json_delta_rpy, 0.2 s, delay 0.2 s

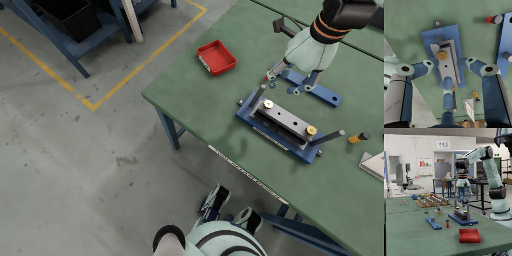R 396 221 165, 0 0 -100, 75 -67 0, 37, tips 0 -27 147, 23 13 147, -23 13 147. Base. Camera 24 245 534, 28 23 -93, 62 -78 0

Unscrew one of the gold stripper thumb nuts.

{"arm": {"position": {"x": -1.5, "y": 0.0, "z": -26.4}, "rotation": {"roll": 0.1, "pitch": -0.3, "yaw": -6.5}}}
